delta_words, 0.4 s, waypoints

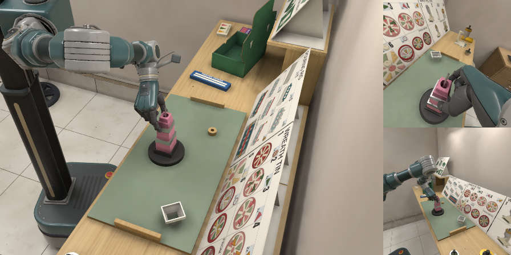R -71 745 810, 36 93 -13, -30 -1 -95, 28, tips 15 17 124, 16 74 125, 6 45 63, -10 43 56, -22 42 51. Base. Camera 891, 2 68 73, 100 -3 0

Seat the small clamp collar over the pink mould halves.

R left 1 down 1 tipaway 0 close 13t500499500i500501500m500499500r500499500l500500500 B500500500
